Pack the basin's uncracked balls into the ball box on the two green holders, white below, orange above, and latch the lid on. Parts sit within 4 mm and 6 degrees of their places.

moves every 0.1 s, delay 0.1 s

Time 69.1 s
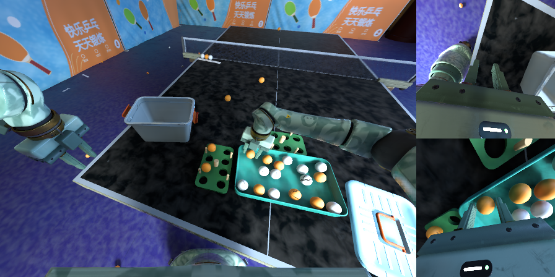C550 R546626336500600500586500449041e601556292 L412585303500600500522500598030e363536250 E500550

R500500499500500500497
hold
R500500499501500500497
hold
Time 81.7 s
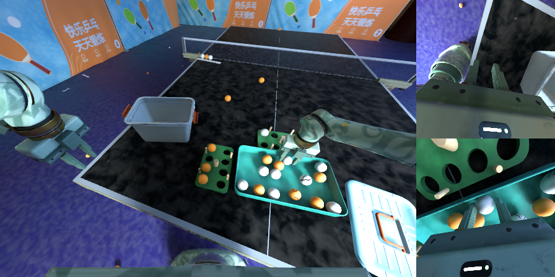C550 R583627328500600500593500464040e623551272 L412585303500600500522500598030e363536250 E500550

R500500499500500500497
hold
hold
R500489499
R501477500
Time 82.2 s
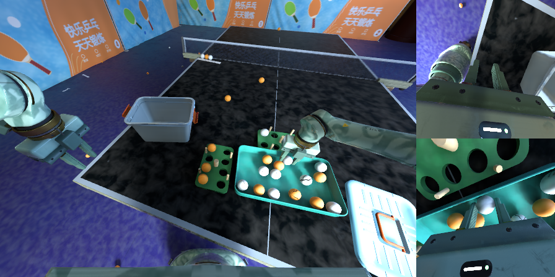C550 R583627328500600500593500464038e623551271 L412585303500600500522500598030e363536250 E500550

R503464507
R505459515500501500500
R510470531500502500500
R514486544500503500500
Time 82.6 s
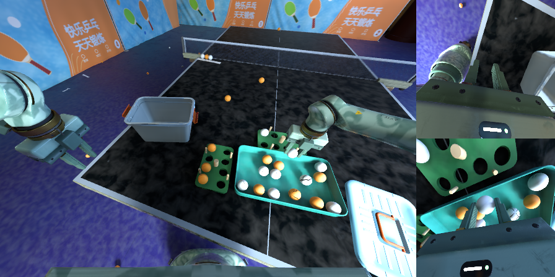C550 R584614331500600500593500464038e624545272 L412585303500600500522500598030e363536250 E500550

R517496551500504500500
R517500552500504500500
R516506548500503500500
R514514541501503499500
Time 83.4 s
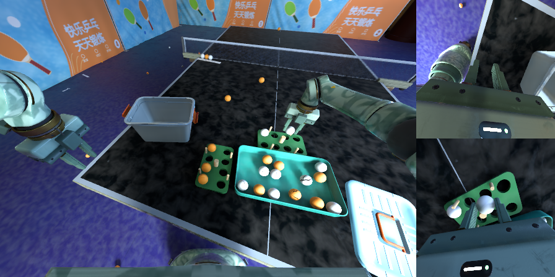C550 R595619363499600499590500456038e602549293 L412585303500600500522500598030e363536250 E500550

R500516500
R500506500500500499508
hold
R500500499
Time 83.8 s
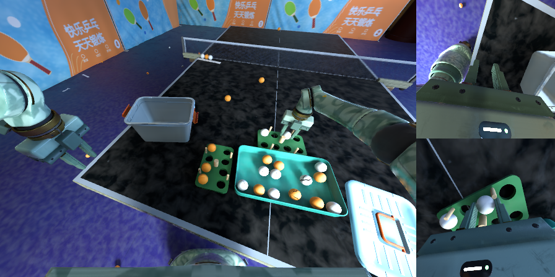C550 R595627363500600499590500456046e599553294 L412585303500600500522500598030e363536250 E500550

hold
hold
hold
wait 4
R500488499
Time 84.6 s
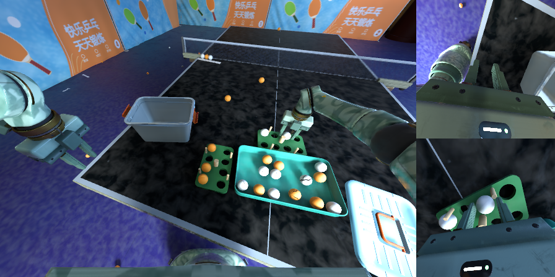C550 R595627363500600500590499457046e599554294 L412585303500600500522500598030e363536250 E500550

R500476498
R502465492501503500500
R504461483500506501505
R508473467500511501500
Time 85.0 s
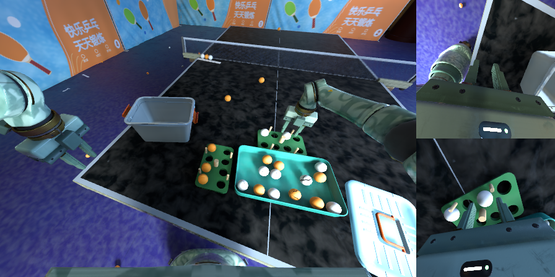C550 R595618362501600500589500455046e604549291 L412585303500600500522500598030e363536250 E500550

R511490454500516500500
R513500446499518500500
R513502445499519501500
R513503445499519501500
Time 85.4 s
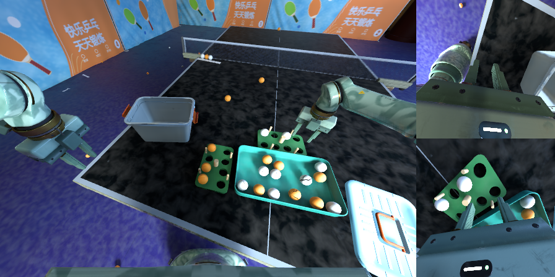C550 R599612345501600501578500438051e621545276 L412585303500600500522500598030e363536250 E500550

R513504445499518501500
R513505446499518500500
R512506448499517500500
R510508459499512501500
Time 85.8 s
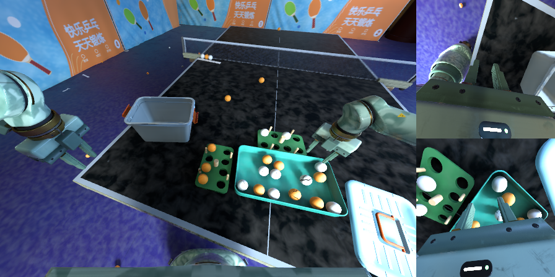C550 R605613322501600500559500419051e632543256 L412585303500600500522500598030e363536250 E500550

R507509472499507501500
R503506486
R501503495
R500501498500500500500
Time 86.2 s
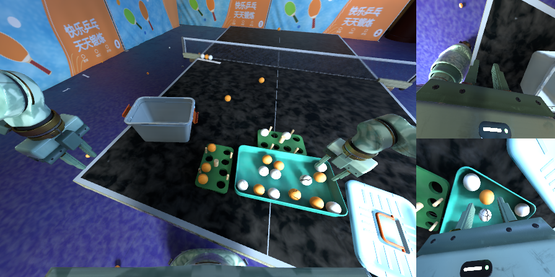C550 R608616309500600500549500413051e635541245 L412585303500600500522500598030e363536250 E500550

hold
hold
hold
R500509499
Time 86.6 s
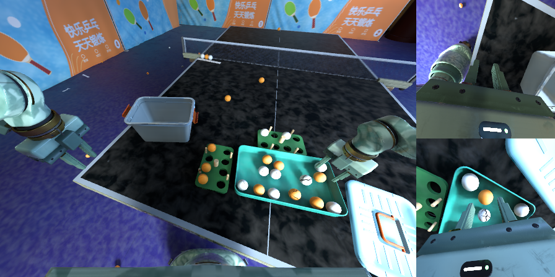C550 R608617309500600500549500413051e635541245 L412585303500600500522500598030e363536250 E500550

R501518499500500500497
R501523499
R500521499
R500513499500500500497
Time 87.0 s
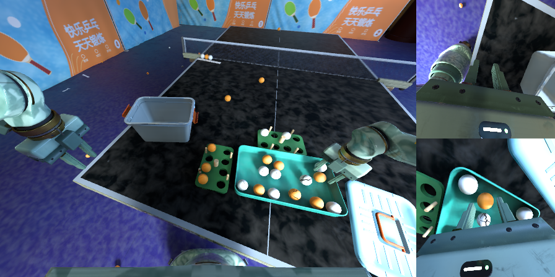C550 R608623309500600500549500413048e635543246 L412585303500600500522500598030e363536250 E500550

R500505500
R500501500501500500497
hold
R500499499500500499497
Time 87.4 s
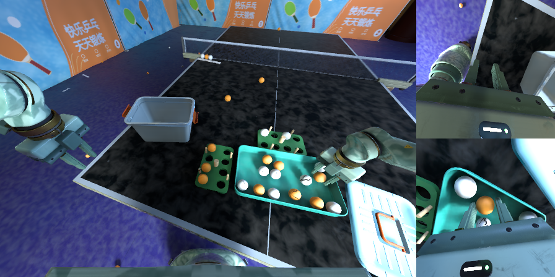C550 R608627309500600500549500413042e635544247 L412585303500600500522500598030e363536250 E500550

hold
R500500500500500500497
hold
hold
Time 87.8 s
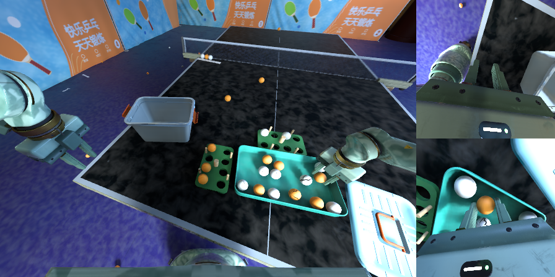C550 R608627308500600500549500413038e635544247 L412585303500600500522500598030e363536250 E500550

R500489499
R499477499
R492465499
R483460499
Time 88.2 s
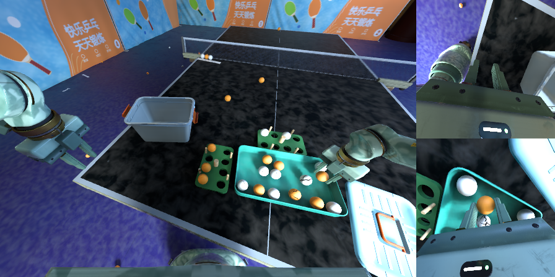C550 R608622308500600500549500413038e635543246 L412585303500600500522500598030e363536250 E500550

R468470498
R453486498
R445496497e492506528
R444499497
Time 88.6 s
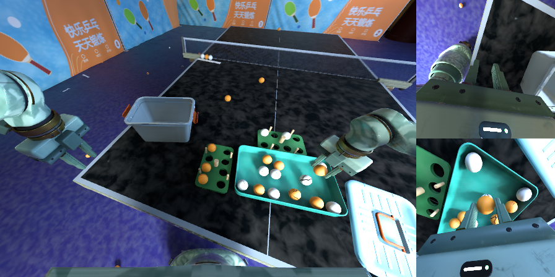C550 R595610308501600500549500413038e635542249 L412585303500600500522500598030e363536250 E500550

R445500497
R445501496
R444500496
R444500496
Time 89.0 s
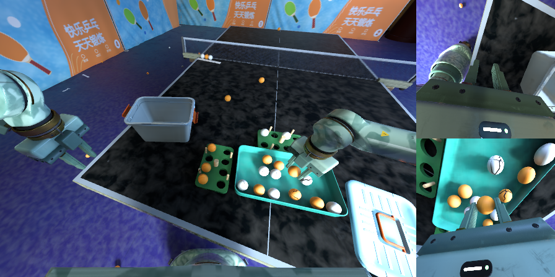C550 R571610306501600500549500413038e629546263 L412585303500600500522500598030e363536250 E500550

R445500497500500501500
R445500497
R445499496
R445499496
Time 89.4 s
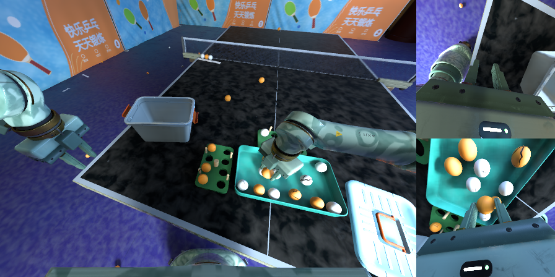C550 R548610305501600500549500413038e615552281 L412585303500600500522500598030e363536250 E500550

R445500497e454507532
R446501497
R450505497
R457512496
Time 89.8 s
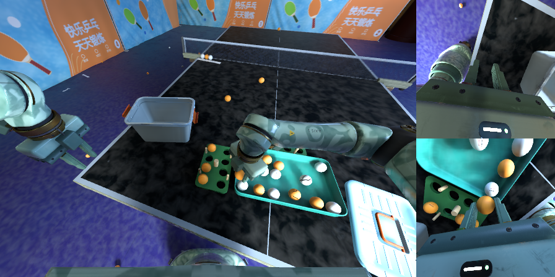C550 R524611304501600500549500413038e596556295 L412585303500600500522500598030e363536250 E500550

R473523498500500501500
R488531499
R498531500
R500525500e500510496
